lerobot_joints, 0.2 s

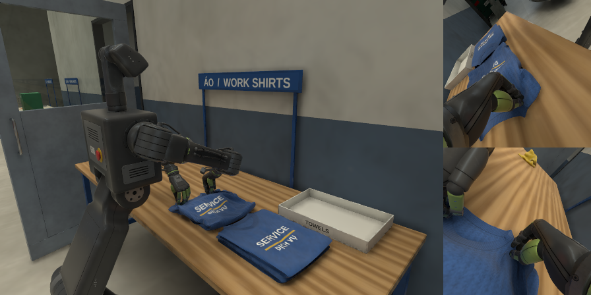R joints 66 3 -94 58 97 -42 -43, 481 123 18, 1 1 -100, 4 100 1, 4, tips 15 33 125, 21 52 126, 4 51 126, -13 52 122, -28 52 109. L joints 49 58 -88 119 76 -40 -35, 299 125 19, 1 0 -100, -2 100 0, 0, tips 15 -42 125, 22 -52 126, 4 -53 126, -13 -53 122, -28 -53 109. Torso joints 474. Base. Camera -290 -934 619, 61 75 -26, 77 -64 -3
{"right_j1.pos": 66.2, "right_j2.pos": 2.7, "right_j3.pos": -94.0, "right_j4.pos": 58.5, "right_j5.pos": 96.9, "right_j6.pos": -42.4, "right_j7.pos": -42.7, "right_grip.pos": 4, "right_thumb_x.pos": 14.8, "right_thumb_y.pos": 32.9, "right_thumb_z.pos": 125.5, "right_index_x.pos": 21.0, "right_index_y.pos": 51.9, "right_index_z.pos": 125.8, "right_middle_x.pos": 3.9, "right_middle_y.pos": 51.4, "right_middle_z.pos": 125.9, "right_ring_x.pos": -12.9, "right_ring_y.pos": 51.7, "right_ring_z.pos": 121.8, "right_little_x.pos": -27.9, "right_little_y.pos": 52.3, "right_little_z.pos": 109.1, "left_j1.pos": 49.2, "left_j2.pos": 57.6, "left_j3.pos": -87.6, "left_j4.pos": 118.6, "left_j5.pos": 75.5, "left_j6.pos": -40.2, "left_j7.pos": -35.3, "left_grip.pos": 0, "left_thumb_x.pos": 14.8, "left_thumb_y.pos": -41.8, "left_thumb_z.pos": 125.5, "left_index_x.pos": 21.5, "left_index_y.pos": -52.1, "left_index_z.pos": 126.2, "left_middle_x.pos": 4.1, "left_middle_y.pos": -52.9, "left_middle_z.pos": 125.5, "left_ring_x.pos": -12.7, "left_ring_y.pos": -52.5, "left_ring_z.pos": 121.6, "left_little_x.pos": -27.8, "left_little_y.pos": -52.6, "left_little_z.pos": 109.2, "t1.pos": 473.6, "forward.pos": 0.0, "left.pos": 0.0, "turn_left.pos": 0.0}

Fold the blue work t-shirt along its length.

{"right_j1.pos": 65.7, "right_j2.pos": 2.7, "right_j3.pos": -93.9, "right_j4.pos": 58.1, "right_j5.pos": 97.0, "right_j6.pos": -42.3, "right_j7.pos": -43.3, "right_grip.pos": 0, "right_thumb_x.pos": 15.8, "right_thumb_y.pos": 45.9, "right_thumb_z.pos": 121.5, "right_index_x.pos": 21.1, "right_index_y.pos": 46.7, "right_index_z.pos": 124.1, "right_middle_x.pos": 3.9, "right_middle_y.pos": 48.4, "right_middle_z.pos": 123.9, "right_ring_x.pos": -12.8, "right_ring_y.pos": 47.2, "right_ring_z.pos": 121.7, "right_little_x.pos": -27.5, "right_little_y.pos": 48.8, "right_little_z.pos": 109.0, "left_j1.pos": 49.0, "left_j2.pos": 57.6, "left_j3.pos": -87.8, "left_j4.pos": 118.3, "left_j5.pos": 75.3, "left_j6.pos": -40.2, "left_j7.pos": -35.4, "left_grip.pos": 0, "left_thumb_x.pos": 14.8, "left_thumb_y.pos": -46.8, "left_thumb_z.pos": 124.5, "left_index_x.pos": 21.4, "left_index_y.pos": -47.1, "left_index_z.pos": 125.0, "left_middle_x.pos": 4.1, "left_middle_y.pos": -47.9, "left_middle_z.pos": 125.6, "left_ring_x.pos": -12.7, "left_ring_y.pos": -47.6, "left_ring_z.pos": 121.6, "left_little_x.pos": -27.8, "left_little_y.pos": -49.1, "left_little_z.pos": 109.2, "t1.pos": 473.3, "forward.pos": -0.1, "left.pos": -0.2, "turn_left.pos": 0.0}
